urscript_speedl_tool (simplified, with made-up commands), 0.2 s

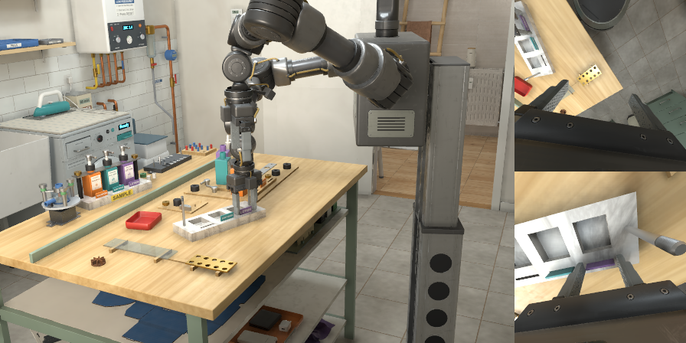R -60 664 1702, 0 100 0, 78 0 63, 58. L -53 373 1360, 0 100 0, 26 0 -97, 110. Base. Camera 709, -1 30 95, 100 3 0

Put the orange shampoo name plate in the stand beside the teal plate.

right: speedl(in_tool([0.000, 0.000, -0.071, 0.00, 0.00, 0.00]), a=5)
right: rq_move(121)
left: speedl(in_tool([0.000, 0.000, 0.000, 0.00, 0.00, 0.00]), a=5)
left: rq_move(0)
set_base([0.000, 0.000, 0.00])
